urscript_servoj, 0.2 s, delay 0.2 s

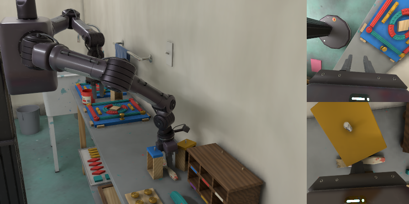R joints 80 44 -115 77 -50 -5 126, 538 -290 28, 14 0 -99, -1 -100 0, 0. L joints 106 52 -115 132 -74 -1 -73, 341 184 202, 0 -1 -100, 87 49 0, 34. Torso joints 797. Base. Camera 66 -1332 719, 33 88 -34, 93 -35 0
servoj([1.3887, 0.7595, -2.0135, 1.3487, -0.8706, -0.0895, 2.1906]) # right
rq_move(255) # right
servoj([1.8485, 0.9131, -2.0100, 2.3107, -1.2877, -0.0240, -1.2701]) # left
rq_move(176) # left
set_torso([0.797])
set_base([0.000, 0.000, 0.0000])

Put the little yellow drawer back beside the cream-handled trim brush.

servoj([1.3744, 0.7103, -1.9978, 1.3372, -0.8993, -0.1011, 2.2270]) # right
servoj([1.8494, 0.9125, -2.0091, 2.3096, -1.2885, -0.0219, -1.2706]) # left
set_base([0.000, 0.000, 0.0003])
